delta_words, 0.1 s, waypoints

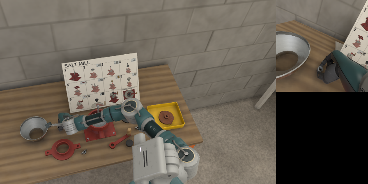R -296 1375 756, -28 96 -3, -22 -3 97, 7, tips 15 29 124, 16 59 126, 7 44 69, -10 40 60, -21 40 55. Base. Camera 2153, 8 80 60, 100 -10 0

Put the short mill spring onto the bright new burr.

R right 0 tipaway 0 close 7t501513496i502488496m500500499r500500498l500500499 B500500500
